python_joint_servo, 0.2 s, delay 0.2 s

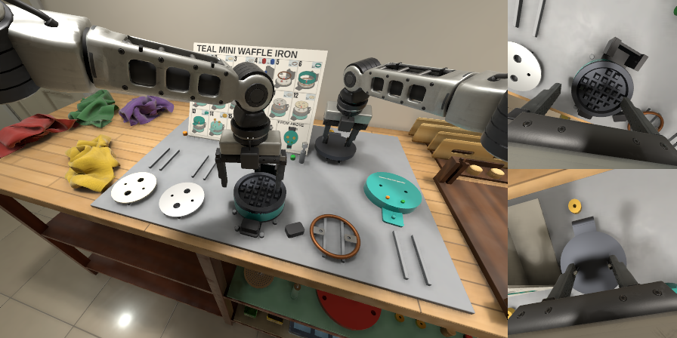R joints 94 23 -106 47 94 -73 -140, 647 -245 58, 21 -6 -97, -26 -97 1, 61. L joints 109 13 -112 90 109 -73 -110, 440 13 83, 0 0 -100, -2 -100 0, 110. Torso joints 396. Base. Head 1 42. Camera 124 1 406, 74 1 -67, 2 -100 0
right.servo_j([1.645, 0.410, -1.843, 0.829, 1.636, -1.266, -2.450])
right.gripper.move(0.061)
left.servo_j([1.899, 0.224, -1.948, 1.576, 1.900, -1.283, -1.916])
left.gripper.move(0.110)
torso.move(0.396)
base.move(0.000, 0.000, 0.000)
head.move(0.018, 0.733)

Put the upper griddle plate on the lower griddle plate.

right.servo_j([1.751, 0.422, -1.860, 0.886, 1.682, -1.342, -2.423])
right.gripper.move(0.052)
left.servo_j([1.952, 0.522, -1.985, 1.748, 1.871, -1.311, -2.186])
torso.move(0.398)
